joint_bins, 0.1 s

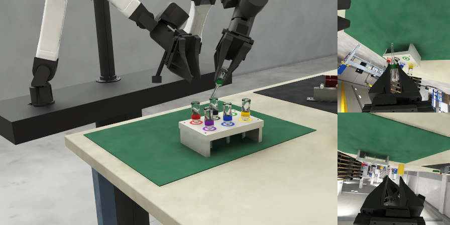R joints 59 17 117 0 142 33, 384 9 101, 90 -2 -43, -1 100 -6, 32. L joints 26 43 62 41 60 -2, 508 -16 121, 22 -67 -71, 66 63 -39, 19. Camera 1193 -773 359, -73 62 -30, 66 75 -5

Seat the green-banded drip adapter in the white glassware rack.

128 123 133 128 128 128 108 131 126 133 115 137 126 51
